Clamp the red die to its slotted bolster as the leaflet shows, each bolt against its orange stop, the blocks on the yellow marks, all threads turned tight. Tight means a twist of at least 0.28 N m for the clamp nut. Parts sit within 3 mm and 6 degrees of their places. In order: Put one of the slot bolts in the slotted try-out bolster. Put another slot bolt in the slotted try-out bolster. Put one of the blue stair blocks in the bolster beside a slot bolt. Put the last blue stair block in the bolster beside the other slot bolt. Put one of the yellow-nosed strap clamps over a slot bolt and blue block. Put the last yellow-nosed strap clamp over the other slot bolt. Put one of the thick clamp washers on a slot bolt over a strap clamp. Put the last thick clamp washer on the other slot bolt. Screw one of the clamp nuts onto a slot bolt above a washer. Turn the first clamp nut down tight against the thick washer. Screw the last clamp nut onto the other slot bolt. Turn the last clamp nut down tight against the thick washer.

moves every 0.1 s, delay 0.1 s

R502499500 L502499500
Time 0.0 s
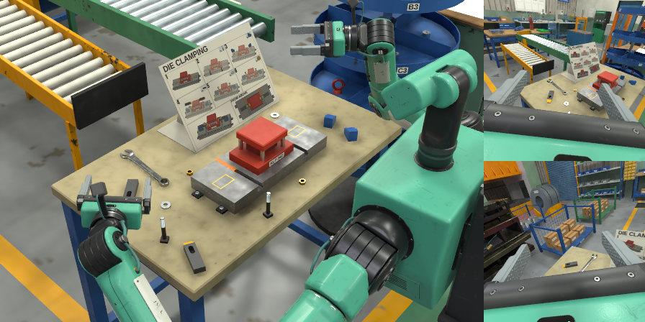C538 R530686613401508507507504600110e610757656 L437710503494507600599509505110e493763398

B501495499
B504484495
B507470490
B510457486
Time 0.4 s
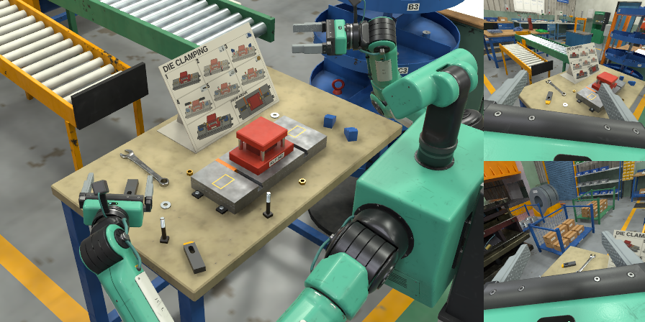C538 R535686622401508509510504599110e616757662 L440710514497507600600509503110e494762406

B512448484
B513446484
B512449484
B510458487
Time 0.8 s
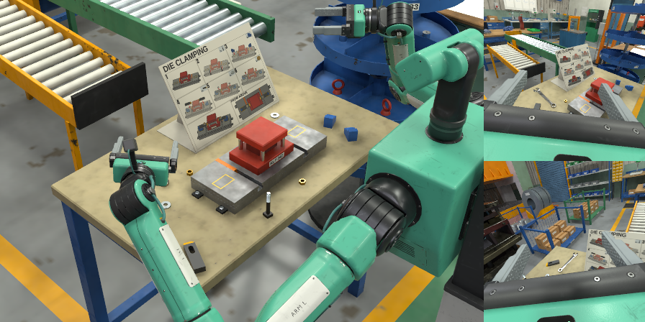C538 R550686647401508513514504599110e633757683 L450709543501508600600509498110e500763433

B507470490
B504485495
hold
hold
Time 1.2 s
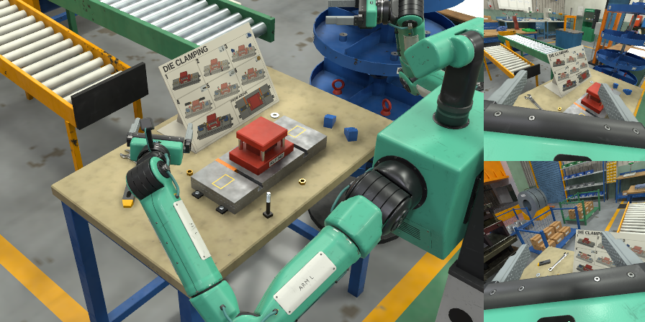C538 R556686654401508515515504599110e639757691 L454710552503507600600509497110e502763443

hold
hold
hold
hold
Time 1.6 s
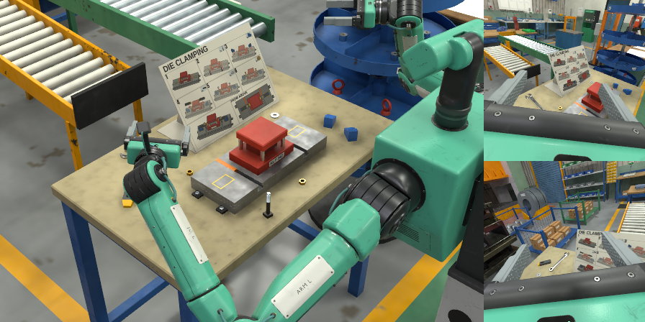C538 R556686655401508515515504599110e639757690 L454710553503507600600509497110e502763443

hold
hold
hold
L497504502498499499500
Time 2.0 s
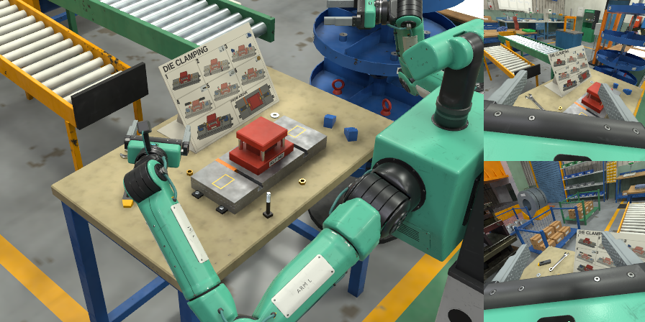C538 R555686654401508515515504599110e639757690 L454710552503507600600509497110e502763443

L492512506496498498460
L485524509491495496460
L480535511486492494460
L482545511482489492460
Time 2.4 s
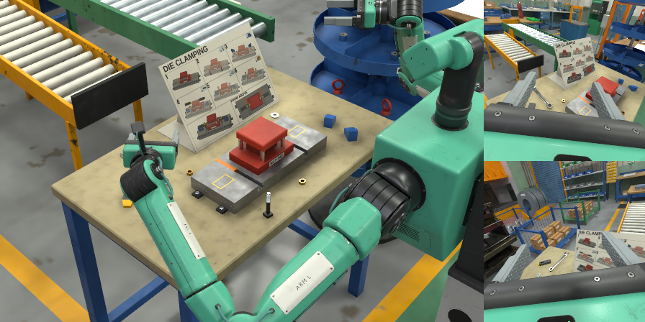C538 R555686654401508515515504599110e639757690 L446723556495523597600501505055e501756441

L486552510480486491470
L494555507479485491500
L501556503479484492500
L506556499480483493500
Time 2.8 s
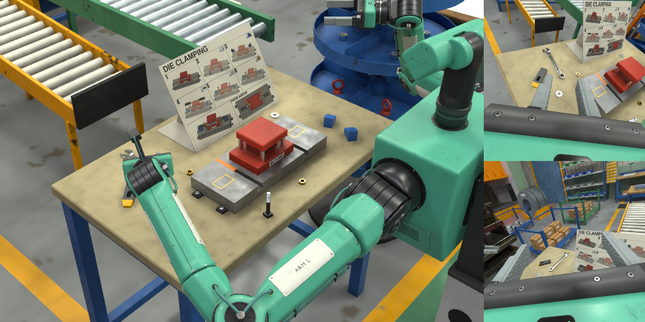C538 R555686654401508515515504599110e639757690 L443747559480553582596493529036e500738435

L510556497480482493500
L512556497481481493500
L511553498482481494500
L509550499484483495500
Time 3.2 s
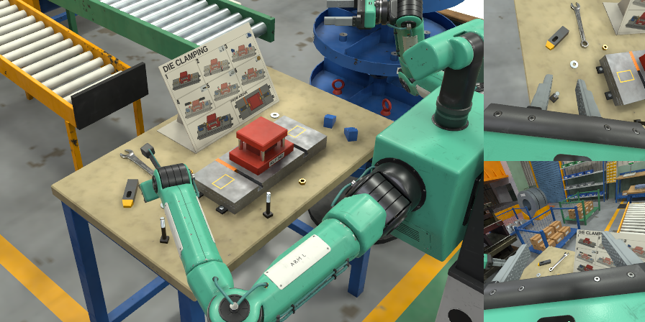C538 R555686654401508515515504599110e639757690 L447769558468573560585494552036e498744439

L506545500486485497500
L504533501490489498500
L502521501495494499500
L501509500498498500500
